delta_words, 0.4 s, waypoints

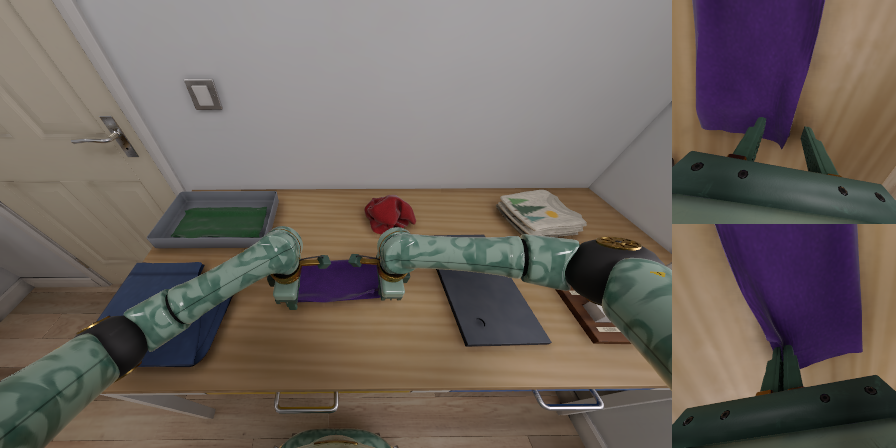R 126 576 311, 0 99 12, -1 -12 99, 2. L -109 566 290, 0 100 5, 0 5 -100, 50. Base. Head 0 46. Camera 598, 0 72 70, 100 0 0

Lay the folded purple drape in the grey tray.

R down 1 tipaway 0 close 2 L right 5 down 12 away 1 B500500500
